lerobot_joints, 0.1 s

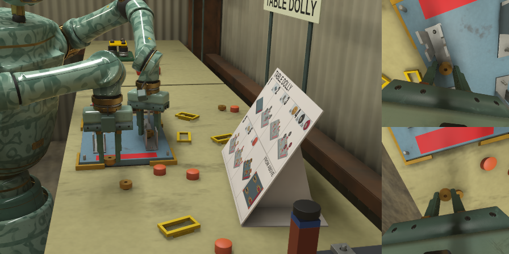R joints 105 46 -83 95 -130 119 -111, 565 -249 69, 0 0 -100, 87 50 0, 27. L joints 135 1 -131 83 149 -71 170, 550 9 44, 1 0 -100, -100 0 -1, 39. Torso joints 187. Base. Camera 1071 -1131 495, -31 89 -33, 94 33 2
{"right_j1.pos": 105.2, "right_j2.pos": 46.1, "right_j3.pos": -82.8, "right_j4.pos": 95.2, "right_j5.pos": -130.3, "right_j6.pos": 119.3, "right_j7.pos": -111.2, "right_grip.pos": 24, "left_j1.pos": 135.3, "left_j2.pos": 0.5, "left_j3.pos": -130.6, "left_j4.pos": 82.8, "left_j5.pos": 149.1, "left_j6.pos": -70.7, "left_j7.pos": 170.0, "left_grip.pos": 35, "t1.pos": 186.5, "forward.pos": 0.0, "left.pos": 0.0, "turn_left.pos": 0.0}

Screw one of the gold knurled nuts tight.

{"right_j1.pos": 105.2, "right_j2.pos": 46.0, "right_j3.pos": -82.8, "right_j4.pos": 95.2, "right_j5.pos": -130.4, "right_j6.pos": 119.3, "right_j7.pos": -111.2, "right_grip.pos": 15, "left_j1.pos": 134.3, "left_j2.pos": 1.3, "left_j3.pos": -129.0, "left_j4.pos": 82.8, "left_j5.pos": 147.6, "left_j6.pos": -72.0, "left_j7.pos": 165.0, "left_grip.pos": 0, "t1.pos": 186.5, "forward.pos": 0.1, "left.pos": -0.1, "turn_left.pos": 0.0}
